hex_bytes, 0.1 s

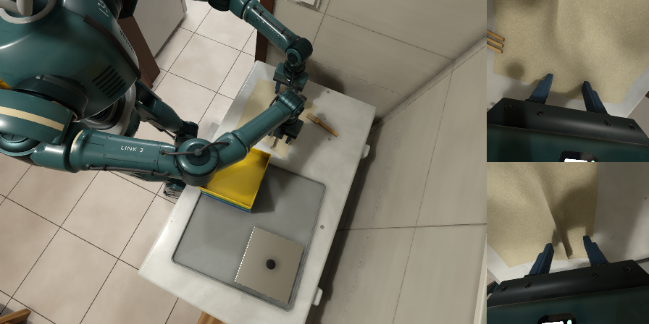R 138 751 332, 1 100 0, 90 -1 -44, 57. L 174 765 516, -1 100 -2, -90 0 44, 57. Base. Camera 779, 2 95 30, 100 -2 0

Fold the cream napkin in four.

7FC7FC8358008008007AA8008008008008008007C1800800800
